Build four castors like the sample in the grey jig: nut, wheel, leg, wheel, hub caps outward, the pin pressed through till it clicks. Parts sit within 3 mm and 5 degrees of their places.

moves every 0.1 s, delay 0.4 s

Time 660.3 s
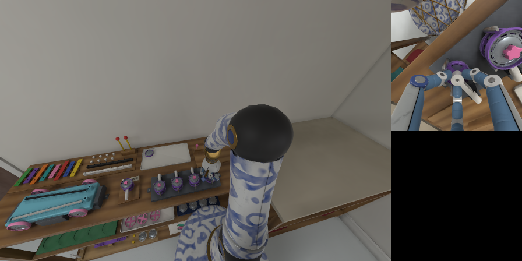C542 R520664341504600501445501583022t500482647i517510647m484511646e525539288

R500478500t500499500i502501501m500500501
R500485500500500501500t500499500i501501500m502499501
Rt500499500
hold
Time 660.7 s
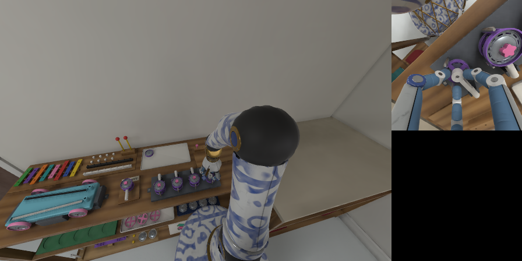C542 R520661341502600501445500583029t500478647i519511646m479513646e525538286

hold
R495496502500498500500t500497500i502501500m498501500
R487493506499495500500t500492500i507504500m493504500
R477493511499491500500t500487500i512507500m489507500
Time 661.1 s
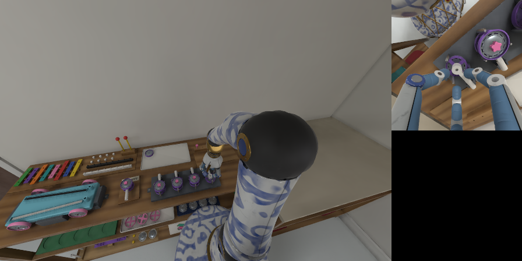C542 R520655341500600501445499583031t500477647i520512647m479512647e527537281

R469494515500488500500t500484500i515508500m486508500
R462495518501486500500t500484500i514508500m486508500
R457496521500484501500t500490500
R455497522500483501500
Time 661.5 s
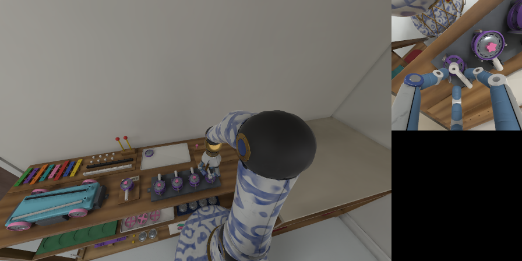C542 R517653342500600500442500581036t500473647i522513646m477513647e526537281

R455499522500483501500
R455500521500483501500i501501500
R455500522501482501500
R455501522501483501500
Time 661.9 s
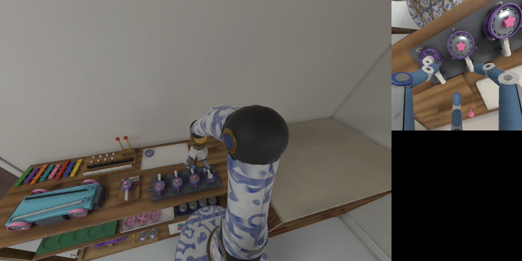C542 R501651350501600500426501567073t500455647i538522647m462522647e522539289

R455502522501483501500
R455503522500483501500
R456504521500483501500
R456505522501483501500
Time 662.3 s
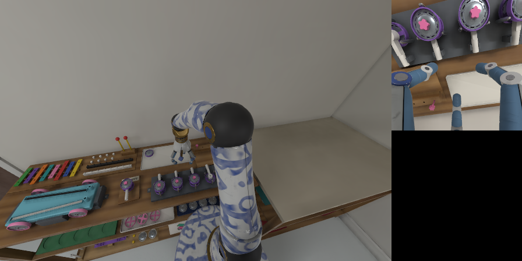C542 R480650360501600500411501545076t500454647i540523646m460523647e514545300

R456506522501483501500
R456507522501483501500
R456509522501483501500
R456511522501484502500
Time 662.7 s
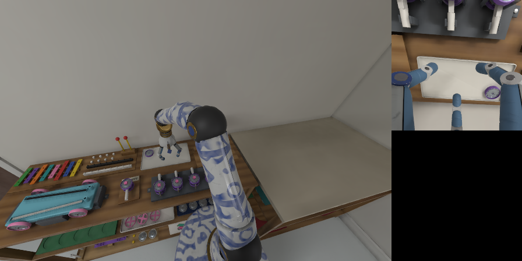C542 R460652370501600499402501520076t500454647i540523646m460523647e505554312

R459514522501485502500
R465517519501487501500
R472520515501489501500
R482519510501493501500
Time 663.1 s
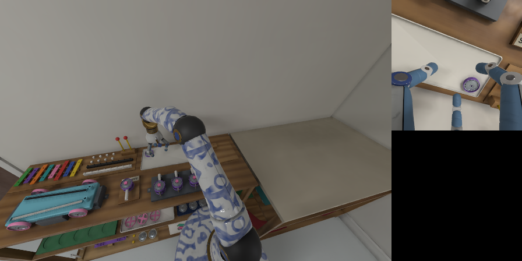C542 R440655379501600499400501493076t500454647i540523646m460523647e493570323

R492515505501496500500
R497508502
hold
R500500501
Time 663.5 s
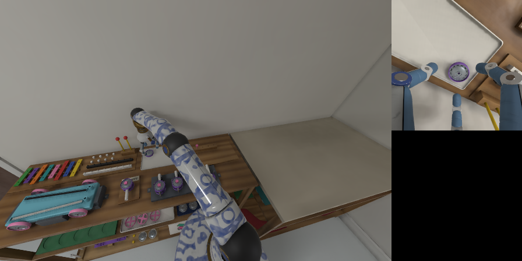C542 R424662387500600499404500473076t500454647i540523646m460523647e480594329

hold
R500501500t500503500i498498500m502498500
R500507500t500505500i496497500m504497500
R499513500t500505500m504497500
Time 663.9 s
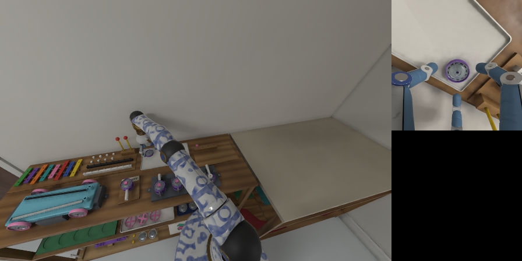C542 R422666389500600500405500469076t500454647i540523646m460523647e477602329

R499514500t500505500i496498500m505498500
R500511500t500506500i496498500m505498500
R501508500t500506500i496498500m505498500
R500505500t500506500i496498500m505497500
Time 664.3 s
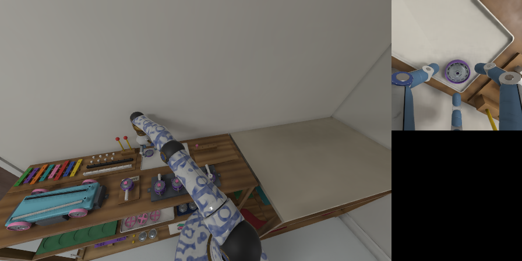C542 R422669389500600500405500469070t500457647i538522646m462521647e477602329

Rt500506500i496498500m505497500
Rt500506500i496497500m505497500
R500500500t500503500i496497500m505497500
Rt500503499i497498499m504497499
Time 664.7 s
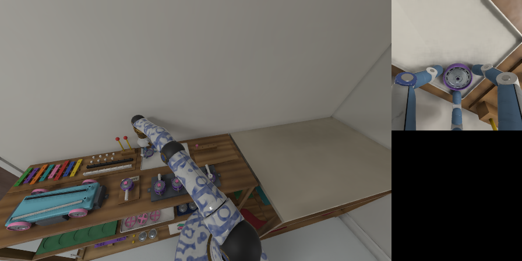C542 R422673389500600500405500469058t500464647i533519647m468519647e477604330

Rt500507498i492496498m508495497
Rt500509497i489494497m511493496
Rm510494496
hold
R500497500
R501493499
R503487498500501501500
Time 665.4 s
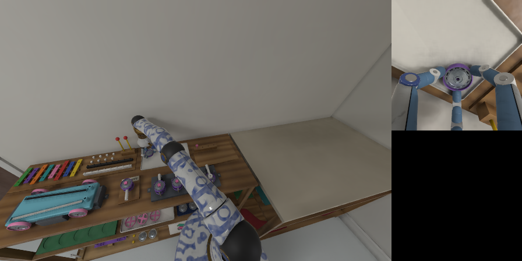C542 R421674389500600500405500469050t500469647i530518647m472517647e477604330

R507482497
R514478494500502500500
R520476490500504499500
R530475486500506499500
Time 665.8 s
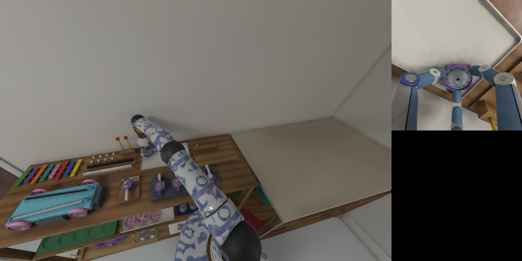C542 R422672388500600500405500469050t500469647i530518647m472517647e478603330

R538477483499507500500
R543480480499507500500
R545484479499508499500
R545487480499508499500
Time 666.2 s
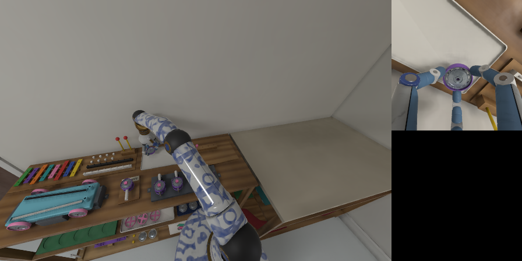C542 R429662385500600501403500474050t500469647i530518647m472517647e484587328

R545489480499508499500
R546491479499508499500
R545492480499508500500
R546494480499508499500
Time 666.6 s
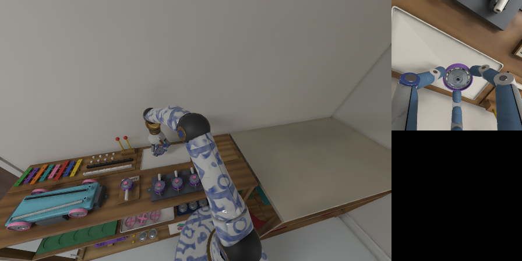C542 R448654377499600501401500486050t500469647i530518647m472517647e498565321

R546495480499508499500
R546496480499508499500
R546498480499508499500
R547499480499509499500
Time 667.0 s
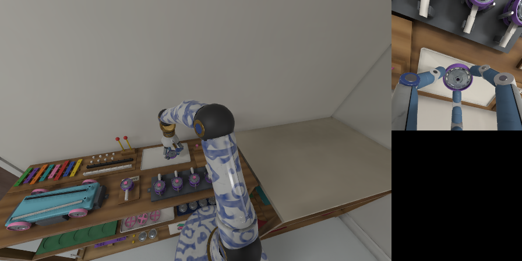C542 R466651369499600501400499497050t500469647i530518647m472517647e510551310

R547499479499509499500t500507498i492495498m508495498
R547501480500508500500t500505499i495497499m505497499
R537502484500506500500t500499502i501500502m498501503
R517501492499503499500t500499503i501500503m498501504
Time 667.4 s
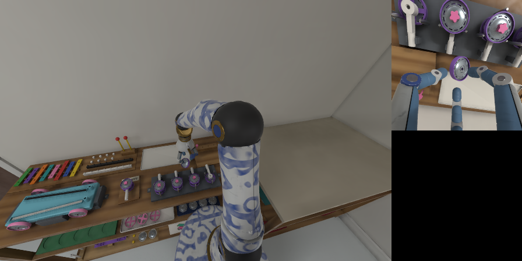C542 R487649359499600501400499509041t500472646i526515646m476514645e519543298

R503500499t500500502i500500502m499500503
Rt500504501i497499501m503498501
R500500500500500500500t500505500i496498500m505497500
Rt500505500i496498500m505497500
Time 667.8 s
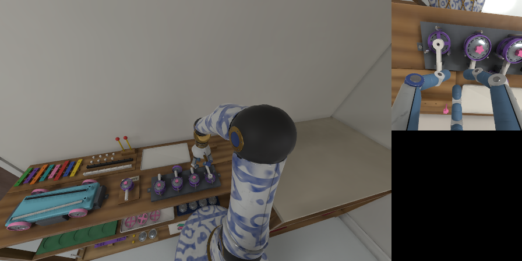C542 R507650350499600501402499522028t500478645i520511645m481511645e525539287

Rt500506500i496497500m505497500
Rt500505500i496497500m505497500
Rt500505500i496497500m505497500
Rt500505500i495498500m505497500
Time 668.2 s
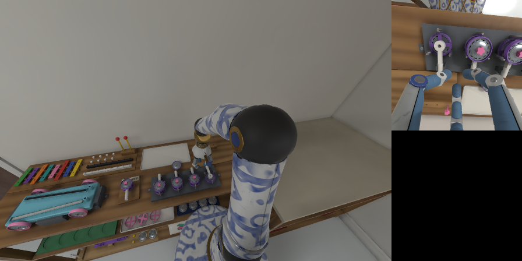C542 R507650350499600500402499522022t500482647i517510647m484509647e525539287

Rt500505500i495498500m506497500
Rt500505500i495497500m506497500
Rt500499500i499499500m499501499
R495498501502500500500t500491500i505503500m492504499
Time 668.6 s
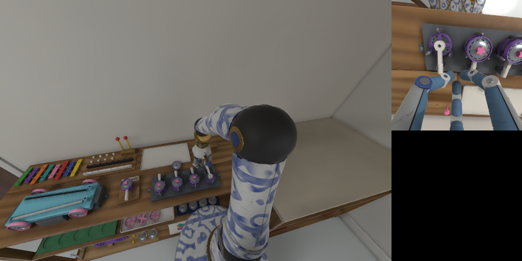C542 R507650350500600500402499522010t500488647i513507647m489506647e525539287

R488496503504501500500t500486500i511506500m487507499
R478497507505502501500t500483500i514508500m484509500
R468499510506502501500t500483500i516509500m484509500
R462503513506502501500t500483499i516510500m484509500
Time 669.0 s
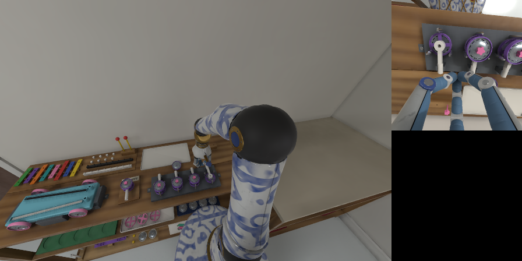C542 R507650350500600501402499522003t500491647i509505647m492505647e525539287

R458508514506503502500t500485500i514508500m486508500
R458514514506503502500t500491500m491505500
R460519513506502502500t500496500
R467525511507502502500
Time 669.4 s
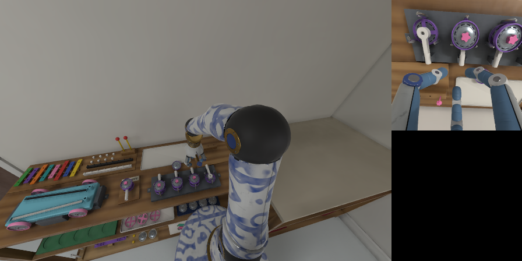C542 R495649354499600509403497524042t500470647i525514647m475514647e523539287

R478528507507502501500
R488524504504501501500
R495519502
R500511501
